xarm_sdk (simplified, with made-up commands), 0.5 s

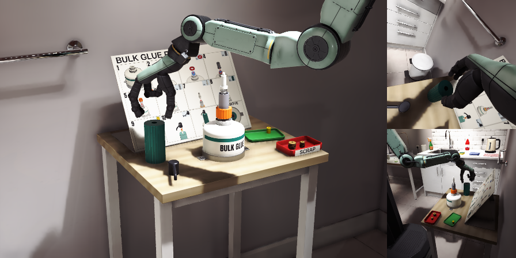R 619 300 146, 0 0 -100, 76 65 0, 65, tips 19 14 148, 31 98 150, 8 99 150, -14 49 80. Camera -647 963 607, 80 -50 -34, -53 -85 -1
arm.set_servo_cartesian([619.0, 300.4, 146.1, 180.0, 0.1, 130.7])
arm.set_gripper_position(481)
arm.move_thumb(19.1, 14.2, 148.5)
arm.move_index(31.0, 98.2, 149.9)
arm.move_middle(7.9, 98.8, 149.6)
arm.move_ring(-13.5, 48.6, 79.6)

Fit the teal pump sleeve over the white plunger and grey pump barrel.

arm.set_servo_cartesian([620.9, 299.8, 105.0, 180.0, 0.1, 130.7])
arm.set_gripper_position(459)
arm.move_thumb(19.1, 17.2, 148.5)
arm.move_index(31.0, 96.2, 149.9)
arm.move_middle(7.8, 98.0, 149.6)
arm.move_ring(-13.5, 48.5, 79.4)
